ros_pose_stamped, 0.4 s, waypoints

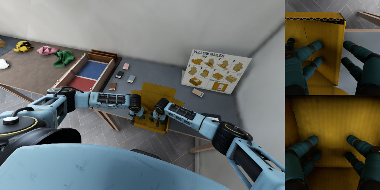R 399 -13 818, 0 0 -100, -2 100 0, 50, tips 19 -33 131, 19 33 131, -19 34 131, -19 -32 131. L 374 129 872, 11 0 -99, -1 100 0, 36, tips 19 26 131, 19 -26 130, -19 -28 131, -19 26 131. Base. Camera 116 19 1549, 52 15 -84, 28 -96 0
right_pose: {position: {x: 0.3990, y: -0.0126, z: 0.8176}, orientation: {x: 0.010, y: -1.000, z: 0.000, w: 0.000}}
right_gripper: {position: 0.0498}
right_thumb: {thumb_x: 0.0187, thumb_y: -0.0329, thumb_z: 0.1315}
right_index: {index_x: 0.0186, index_y: 0.0331, index_z: 0.1314}
right_middle: {middle_x: -0.0186, middle_y: 0.0337, middle_z: 0.1314}
right_ring: {ring_x: -0.0186, ring_y: -0.0315, ring_z: 0.1313}
left_pose: {position: {x: 0.3740, y: 0.1290, z: 0.8720}, orientation: {x: -0.005, y: 0.998, z: 0.001, w: 0.057}}
left_gripper: {position: 0.0361}
left_thumb: {thumb_x: 0.0187, thumb_y: 0.0263, thumb_z: 0.1310}
left_index: {index_x: 0.0186, index_y: -0.0260, index_z: 0.1304}
left_middle: {middle_x: -0.0186, middle_y: -0.0281, middle_z: 0.1314}
left_ring: {ring_x: -0.0186, ring_y: 0.0259, ring_z: 0.1311}
base: {forward: 0.0000, left: 0.0000, turn_left: 0.000}

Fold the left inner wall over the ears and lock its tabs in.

right_pose: {position: {x: 0.3979, y: -0.0134, z: 0.8067}, orientation: {x: 0.007, y: -1.000, z: 0.003, w: 0.002}}
right_gripper: {position: 0.0512}
right_thumb: {thumb_x: 0.0187, thumb_y: -0.0299, thumb_z: 0.1305}
right_index: {index_x: 0.0186, index_y: 0.0371, index_z: 0.1312}
right_middle: {middle_x: -0.0186, middle_y: 0.0325, middle_z: 0.1314}
right_ring: {ring_x: -0.0186, ring_y: -0.0353, ring_z: 0.1313}
left_pose: {position: {x: 0.3666, y: 0.1287, z: 0.8483}, orientation: {x: -0.005, y: 0.982, z: 0.000, w: 0.187}}
left_gripper: {position: 0.0372}
left_thumb: {thumb_x: 0.0187, thumb_y: 0.0265, thumb_z: 0.1309}
left_index: {index_x: 0.0186, index_y: -0.0264, index_z: 0.1310}
left_middle: {middle_x: -0.0186, middle_y: -0.0267, middle_z: 0.1314}
left_ring: {ring_x: -0.0186, ring_y: 0.0265, ring_z: 0.1311}
base: {forward: -0.0001, left: 0.0000, turn_left: 0.000}
